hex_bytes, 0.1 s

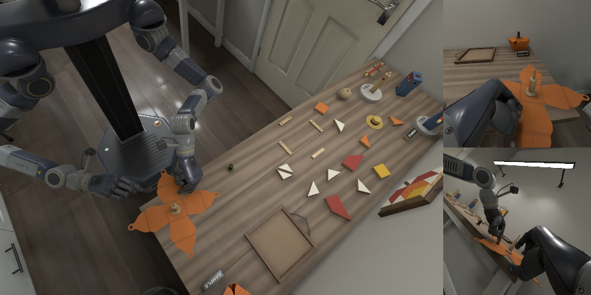R -225 767 234, 78 60 -15, 59 -80 -11, 22, tips 15 21 124, 15 72 125, 6 44 74, -10 40 66, -21 39 60. L -83 789 242, -39 82 -42, -73 1 69, 0, tips 21 -44 80, 17 -48 124, 6 -43 75, -10 -40 66, -22 -38 60. Base. Camera 802, 7 88 47, 100 -8 0

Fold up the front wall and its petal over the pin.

88680D87C801761878C5D80080080080080080080080080080080080080080080080E8057FE82C80D7B6FFF8008008007F67E7807800800800800800800800800800800800800
